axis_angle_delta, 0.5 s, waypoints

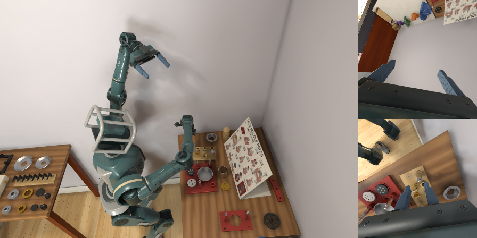R 485 91 918, 0 -1 -100, 57 82 0, 34. L 346 19 1596, 33 -86 -39, 91 40 -10, 110. Base. Camera 174 -845 2212, 18 65 -73, 92 -37 -10

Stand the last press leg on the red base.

right position: 0.1 0.8 -7.2; rotation: 0.65 -0.71 -0.27 0.3
left position: 0.0 -0.1 0.0
base: 0.0 0.0 0.0
